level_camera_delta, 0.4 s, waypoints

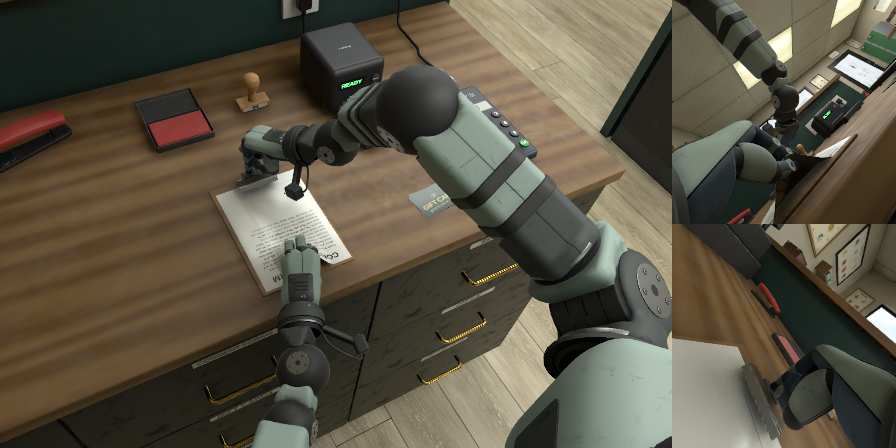R -103 741 682, -34 93 13, -80 -36 48, 0, tips 18 37 68, 15 38 104, 5 37 62, -8 34 55. L 0 729 504, -5 55 83, 6 84 -55, 0, tips 13 -35 104, 17 -43 106, 4 -42 104, -10 -40 102. Camera 1641, 5 79 61, 100 -6 0

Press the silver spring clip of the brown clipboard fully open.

R501506500499500499500t500501500i499502500m500500500r500500500 L499501501500500500500t500498499i500502500r500500500
